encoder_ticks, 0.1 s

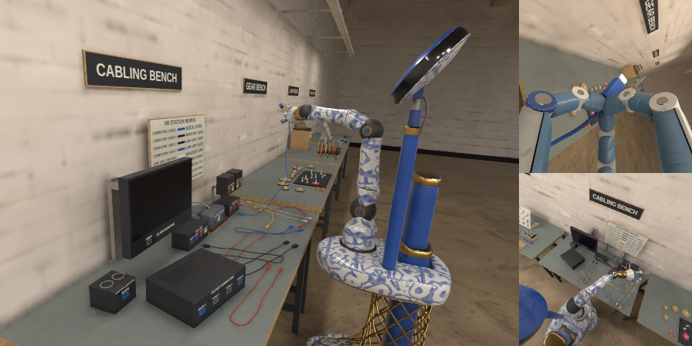R joints 13 -4 -10 92 112 -36 -50, 503 -338 579, 55 -81 -19, -66 -56 49, 0, tips 0 -9 133, 4 3 131, -8 6 134. Torso joints 529. Base. Camera 106 1380 702, 29 -93 -24, -95 -31 6
2195,2001,1936,3092,3324,1641,1476,0,0,-9,133,4,3,131,-8,6,134,529,0,0,2048

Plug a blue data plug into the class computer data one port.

2196,1995,1921,3035,3352,1681,1410,15,0,10,117,-17,-10,109,16,-9,108,529,0,0,2048
